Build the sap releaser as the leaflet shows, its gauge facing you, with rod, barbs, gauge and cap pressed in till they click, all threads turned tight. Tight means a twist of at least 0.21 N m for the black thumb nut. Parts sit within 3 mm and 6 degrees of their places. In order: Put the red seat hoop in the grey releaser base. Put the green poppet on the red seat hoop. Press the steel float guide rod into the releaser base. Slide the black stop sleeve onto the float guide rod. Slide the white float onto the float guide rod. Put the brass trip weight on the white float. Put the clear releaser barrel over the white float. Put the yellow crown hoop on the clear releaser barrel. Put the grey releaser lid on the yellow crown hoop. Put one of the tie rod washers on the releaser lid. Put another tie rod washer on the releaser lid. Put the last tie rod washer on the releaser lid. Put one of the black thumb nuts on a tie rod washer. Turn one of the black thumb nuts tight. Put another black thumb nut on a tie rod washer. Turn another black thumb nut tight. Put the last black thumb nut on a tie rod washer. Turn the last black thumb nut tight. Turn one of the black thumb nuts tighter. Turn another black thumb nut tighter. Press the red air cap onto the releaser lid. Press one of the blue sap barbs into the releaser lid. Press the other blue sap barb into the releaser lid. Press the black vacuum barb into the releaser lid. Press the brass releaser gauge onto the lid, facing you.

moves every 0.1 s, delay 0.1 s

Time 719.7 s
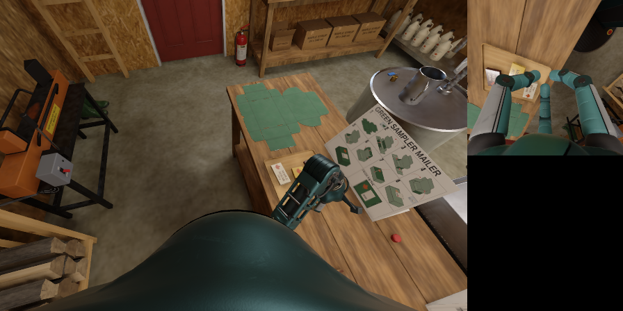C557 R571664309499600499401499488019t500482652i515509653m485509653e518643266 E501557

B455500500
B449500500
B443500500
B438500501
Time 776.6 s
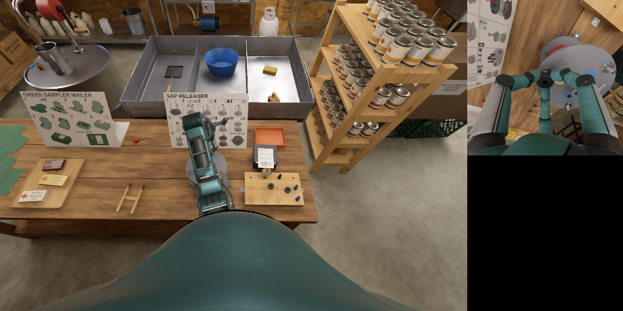C557 R471672372500600501494501400022t500482652i517510651m482510652e487633293 E501557

R502503501t500516492m519487488
R501503501m519487488
R499502502m519487488
R498500502m519487489
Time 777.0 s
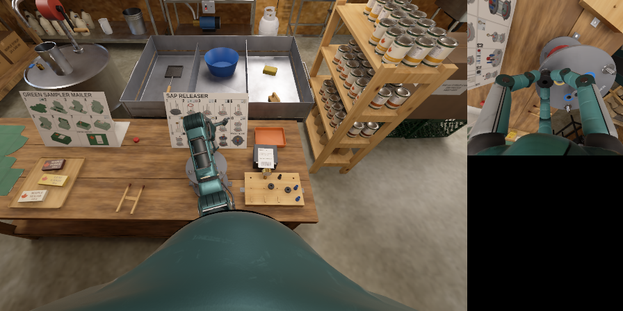C557 R472672372500600501494501400022t500482652i517510651m482510652e487633293 E501557

R497499501m519487489
Rm519487488
R497500500m519487488
R497500499m519487488
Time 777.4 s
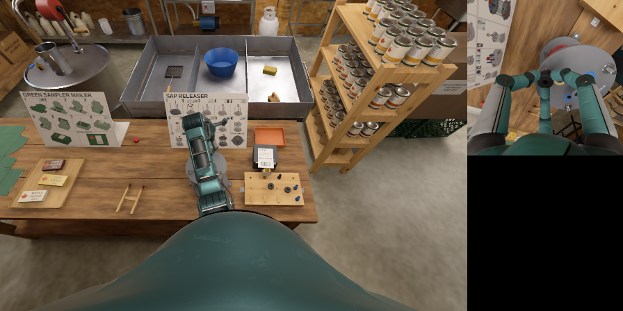C557 R471672372500600501494501400022t500482652i517510651m482510652e487633293 E501557

R498500498m519487488
R499499498m519487489
R500499499m519487489
R501500499m519487489
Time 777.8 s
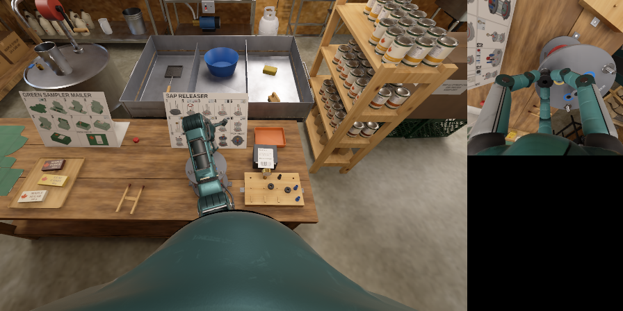C557 R471672371500600501494501400022t500482652i517510651m483510652e487634292 E501557

R501500500m519487489
R501499501m519487488
R500499501m519487488
R498500501m519487488
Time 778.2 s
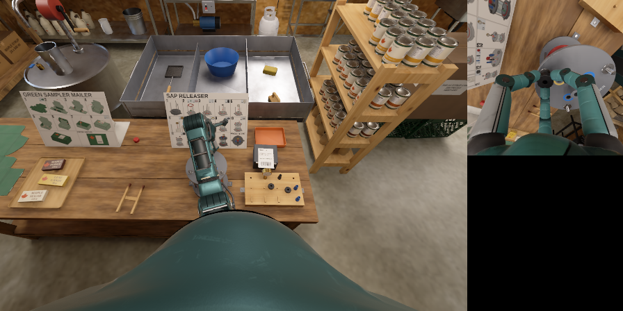C557 R472672372500600501494501400022t500482652i517510651m482510652e488634293 E501557

Rm519487488
Rm519487488
Rm519487489
Rm519487489
Rm519487488
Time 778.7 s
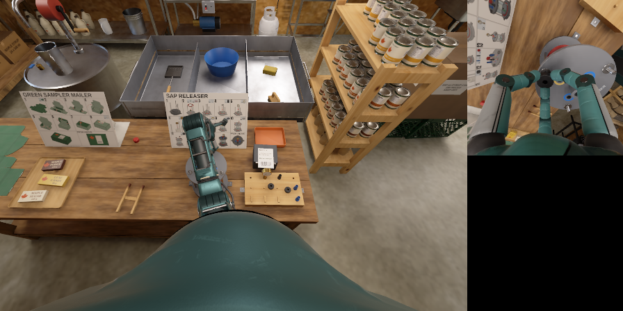C557 R471672372500600501494501400022t500482652i517510651m482510652e487633293 E501557

R499501500m519487488
R499502500m519487488
R499504500m519487489
R499504500m519487489
R499504500m519487489
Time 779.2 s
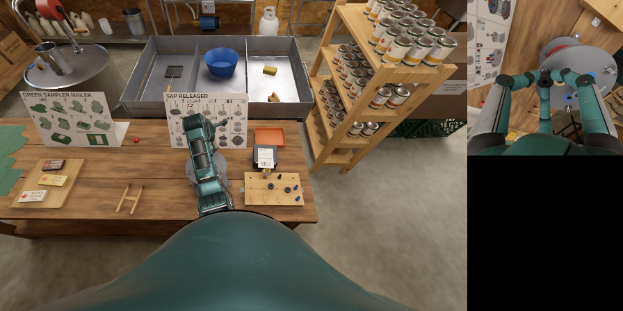C557 R471673372500600501494501400022t500482652i517510651m482510652e487634293 E501557

R499504500m519487488
Rm519487488
Rm519487488
Rm518487488
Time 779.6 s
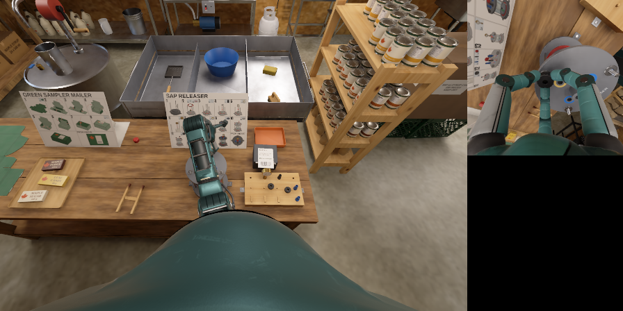C557 R471674372500600501494501400022t500482652i517510652m483510652e487634292 E501557

Rm518487488
R499500501500503500500m518487489
R499500501499521500500m518487489
R498500501499541500500m518487489
R498501501500550500500m518487489
